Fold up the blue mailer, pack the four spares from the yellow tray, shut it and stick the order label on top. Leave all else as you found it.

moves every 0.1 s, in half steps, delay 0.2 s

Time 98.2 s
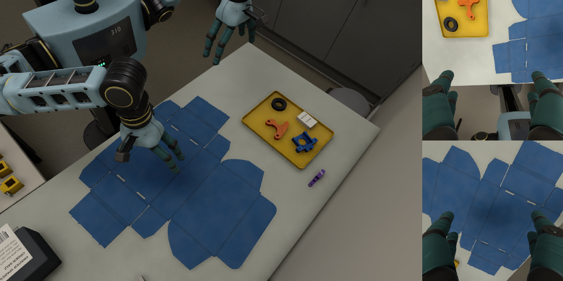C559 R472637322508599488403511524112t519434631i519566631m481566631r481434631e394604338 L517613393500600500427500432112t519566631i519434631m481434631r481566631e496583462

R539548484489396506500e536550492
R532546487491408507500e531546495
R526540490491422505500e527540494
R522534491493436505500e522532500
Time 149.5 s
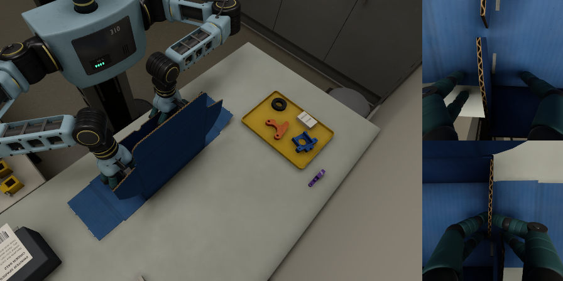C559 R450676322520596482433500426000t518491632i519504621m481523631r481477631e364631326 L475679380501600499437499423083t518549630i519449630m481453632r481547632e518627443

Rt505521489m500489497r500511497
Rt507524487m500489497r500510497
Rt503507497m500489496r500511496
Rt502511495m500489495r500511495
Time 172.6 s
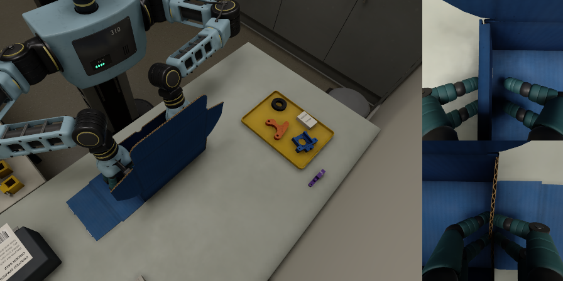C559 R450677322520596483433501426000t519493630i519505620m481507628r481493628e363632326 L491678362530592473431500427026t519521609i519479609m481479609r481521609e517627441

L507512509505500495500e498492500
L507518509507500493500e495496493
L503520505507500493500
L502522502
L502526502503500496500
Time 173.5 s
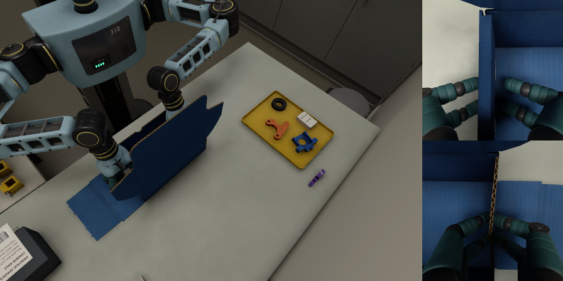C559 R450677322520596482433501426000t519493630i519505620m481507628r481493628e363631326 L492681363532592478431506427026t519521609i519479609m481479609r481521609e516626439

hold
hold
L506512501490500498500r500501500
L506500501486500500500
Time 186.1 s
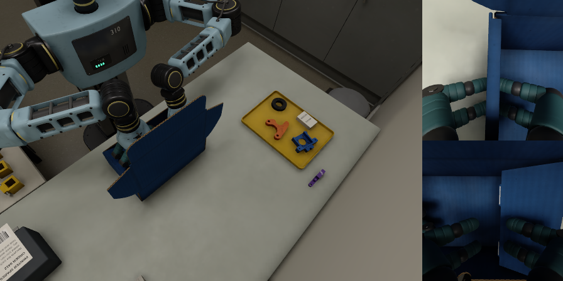C559 R460668339512599488430500429033t519476609i519524609m481523609r481476609e380623327 L493680363529592472431500428003t519510608i519490608m481490608r481509608e518627442

R449408451514502486500t500490508m500520512
R435408437517500482500i500505503m500516507
R426418429520500479500m500511504 Lt500492494i500513490
R419436422522500479500t500499500m500505501
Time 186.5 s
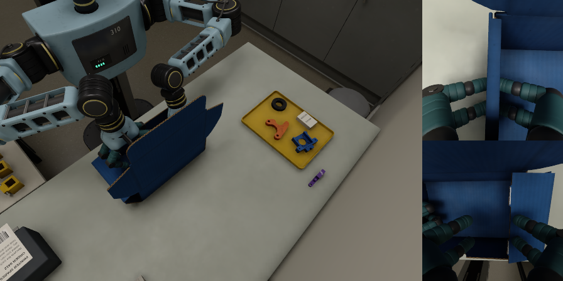C559 R454656333518598494429508430055t519465618i519535618m481539621r481464619e373622327 L493680363529592472431500428003t519510608i519490608m481490608r481509608e518627442

R414456417522500479500m500501500
R409478412520500479500m500493497
R405496410519500481500m500491497
R409518412519500481500m500492497
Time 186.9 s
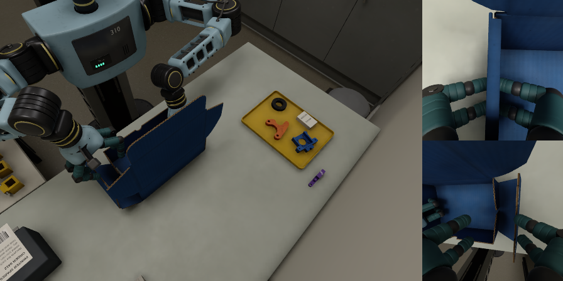C559 R442647320529596505431525432057t519463619i519536619m481546623r481463619e359625328 L493680363529592472431500428003t519510608i519490608m481490608r481509608e518627443

R419538424519500481500
R449566453
R482584485
R517568519
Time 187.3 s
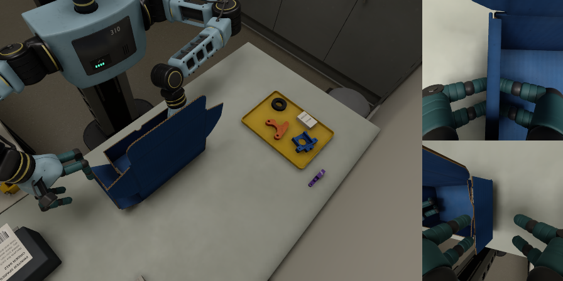C559 R428650307540590516435540435058t519463619i519537619m481537619r481463619e346630331 L493680363529592472431500428003t519510608i519490608m481490608r481509608e518627443

R543538545
R557510560e517494493
R562496567e526484490
R564496567e530484489
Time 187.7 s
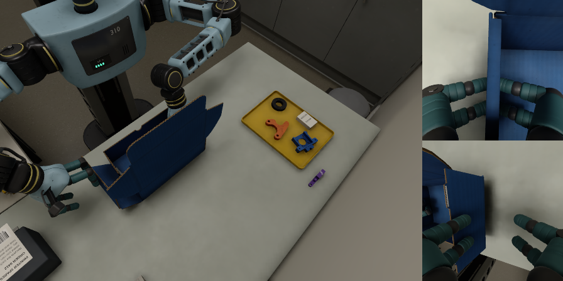C559 R430659309541590517436542436058t519463619i519537619m481537619r481463619e342634332 L493680363529592472431500428003t519510608i519490608m481490608r481509608e518627443

R563502565e532492487
R561512562
R557522560
R551530551r500499500
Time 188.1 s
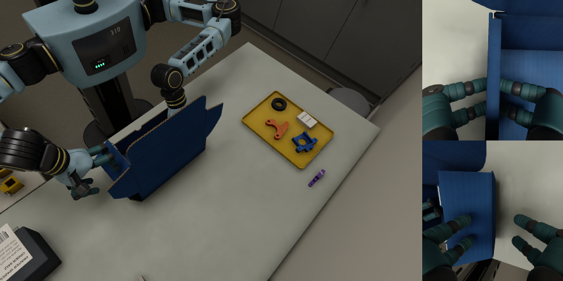C559 R440659319541590517436541436058t519463619i519537619m481537619r481464619e347632330 L493680363529592472431500428003t519510608i519490608m481490608r481509608e518627443

R542536543
R527536531498500502500
R519532521495500503500
R510522512
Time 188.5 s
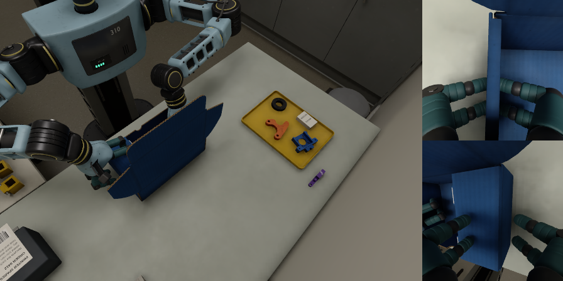C559 R448664327541590517436541436058t519463619i519537619m481537619r481463619e352632328 L493680363529592472431500428003t519510608i519490608m481490608r481509608e518627442

R505512507
hold
hold
hold
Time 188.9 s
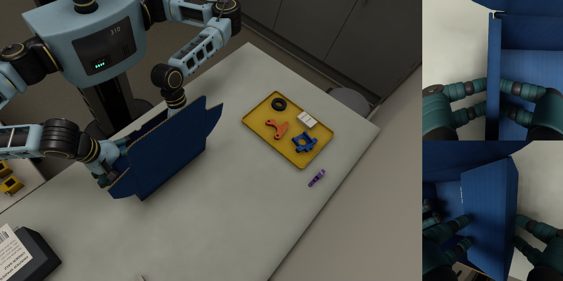C559 R450668329540591516435540435058t519463619i519537619m481537619r481463619e354633328 L493680363529592472431500428003t519510608i519490608m481490608r481509608e518627442

R500510498491502505500t500508494i500492493m500491493
R501520496483504507500t500512490i500488490m500488490 Lm500514486r500487490
R503526492474504510500t500511491i500489491m500489491r500501500
R504528490472504512500t500499502i500499502m500499501r500505499
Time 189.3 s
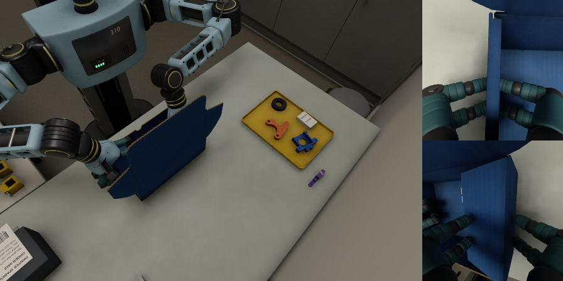C559 R450668329539591515435539435055t519465618i519535618m481535618r481463619e354633328 L493680363529592472431500428003t519510608i519490608m481490608r481509608e518627443

R506528491470504513500t500497505i500501504m500500503r500508498
R508528491468502513500t500498503i500499502m500498502r500510496
R506526491470502511500t500506496i500494496m500493496r500512492
R506524491470502509500t500506495i500494495m500493495
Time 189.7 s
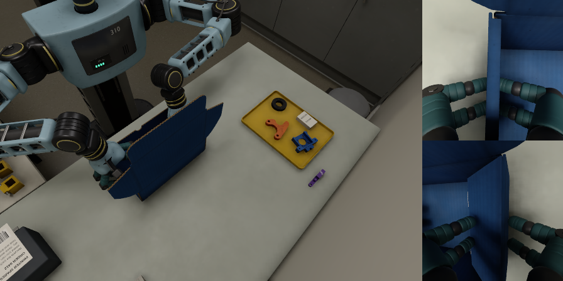C559 R450673327533594499431523431041t519471615i519528614m481529615r481467618e356633327 L493680363529592472431500428003t519510608i519490608m481490607r481509608e518627443

R506522491472502508500i500495496r500507495e521490497
R506518489475502506500m500496497
R503514482475502502500t500500499i500501499m500500499r500501498
R501512478476500498500m500501499r500500498
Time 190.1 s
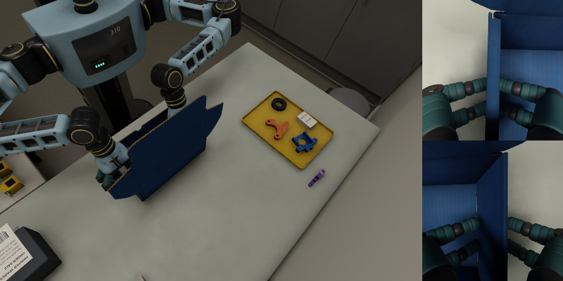C559 R451677325528595483430508430030t519477610i519523610m481523610r481476611e360632326 L493680363529592472431500428003t519510608i519490608m481490607r481509608e518627442

R499506480483500495500
Rr500500499
hold
hold
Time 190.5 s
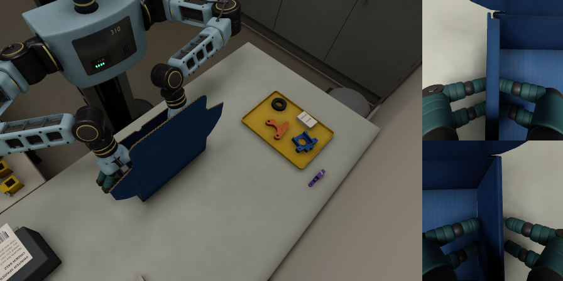C559 R451678322528592473429500429031t519477609i519524609m481524609r481475609e360631326 L493680363529592473431500427003t519510607i519490608m481490607r481509608e518627442

Rr500501500
hold
Rt500505500i500495500m500495500
R501502496502498498500
R501502492505496495500t500505500i500495500m500495500
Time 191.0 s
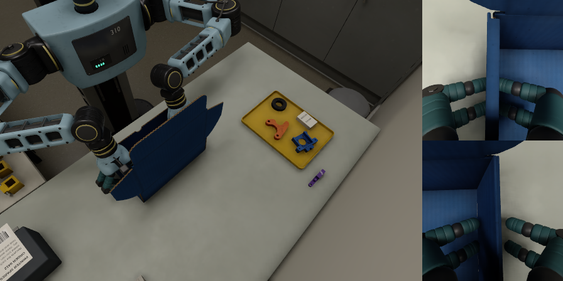C559 R451678321529591472429500429031t519477609i519524609m481524609r481475609e360631326 L493680363529592473431500427003t519510607i519490608m481490607r481509608e518627442

Rt500499500i500495500m500495500
R499500494i500495500m500495500
Ri500495500m500495500
Ri500495500m500495500
